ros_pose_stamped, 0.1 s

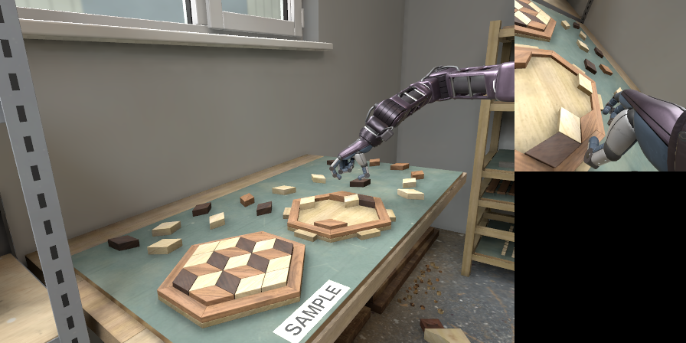R 459 -257 77, 0 7 -100, 99 -11 -1, 27, tips 13 12 91, 13 67 91, 5 37 57, -8 34 51, -18 34 46. Base. Camera 536 667 359, 18 -95 -26, -98 -18 -5
pose: {position: {x: 0.4588, y: -0.2572, z: 0.0768}, orientation: {x: -0.745, y: -0.666, z: -0.021, w: 0.026}}
gripper: {position: 0.0274}
thumb: {thumb_x: 0.0135, thumb_y: 0.0118, thumb_z: 0.0911}
index: {index_x: 0.0131, index_y: 0.0666, index_z: 0.0912}
middle: {middle_x: 0.0052, middle_y: 0.0371, middle_z: 0.0575}
ring: {ring_x: -0.0084, ring_y: 0.0342, ring_z: 0.0511}
little: {little_x: -0.0185, little_y: 0.0335, little_z: 0.0457}
base: {forward: 0.0000, left: 0.0000, turn_left: 0.000}

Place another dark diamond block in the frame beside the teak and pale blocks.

pose: {position: {x: 0.4620, y: -0.3197, z: 0.0824}, orientation: {x: -0.796, y: -0.602, z: -0.046, w: 0.039}}
gripper: {position: 0.0271}
thumb: {thumb_x: 0.0133, thumb_y: 0.0125, thumb_z: 0.0903}
index: {index_x: 0.0128, index_y: 0.0666, index_z: 0.0910}
middle: {middle_x: 0.0052, middle_y: 0.0371, middle_z: 0.0614}
ring: {ring_x: -0.0085, ring_y: 0.0342, ring_z: 0.0524}
little: {little_x: -0.0175, little_y: 0.0331, little_z: 0.0491}
base: {forward: -0.0001, left: 0.0000, turn_left: 0.000}
